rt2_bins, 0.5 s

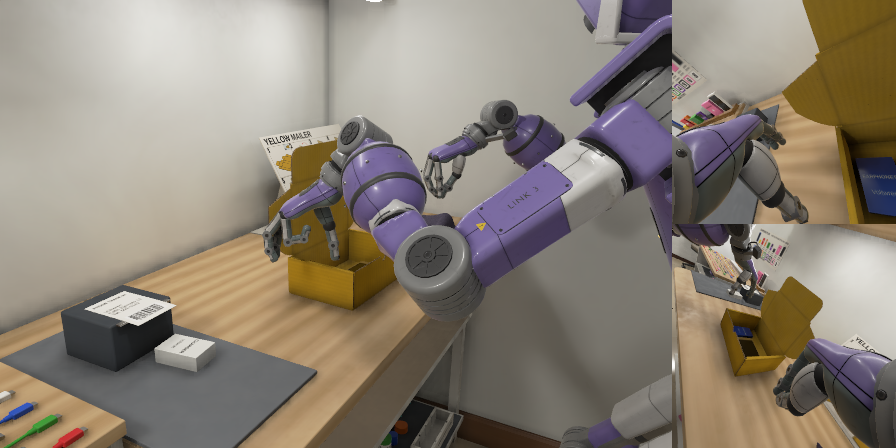R 471 -217 942, 13 11 -98, 76 63 17, 0, tips 13 40 123, 22 48 125, 4 50 125, -12 51 122. L 567 206 905, -1 -1 -100, -88 -47 1, 90, tips 15 5 124, 24 -99 125, 7 -100 125, -10 -40 66. Base. Camera 84 930 1214, 48 -83 -28, -86 -50 0

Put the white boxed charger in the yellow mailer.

0 128 128 128 128 128 128 255 128 128 128 128 128 128 128 128 128 128 128 128 133 200 127 124 125 215 16 128 128 128 128 128 128 128 128 128 128 128 128 128 128 128
